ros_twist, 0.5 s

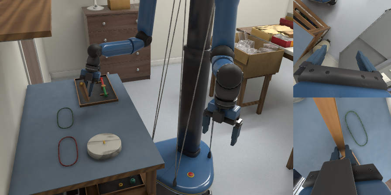R 521 -280 120, 36 0 -93, 57 -79 22, 21. L 536 455 219, 0 0 -100, 0 100 0, 94. Base. Camera 1244 710 777, -67 -55 -50, -63 78 0

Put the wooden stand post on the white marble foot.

right_twist: {linear: {x: 0.111, y: 0.217, z: 0.012}, angular: {x: 0.45, y: -0.52, z: -0.20}}
right_gripper: {position: 0.000}
left_twist: {linear: {x: 0.000, y: 0.000, z: 0.000}, angular: {x: 0.00, y: 0.00, z: 0.00}}
left_gripper: {position: 0.094}
cmd_vel: {linear: {x: 0.000, y: 0.000}, angular: {z: 0.000}}
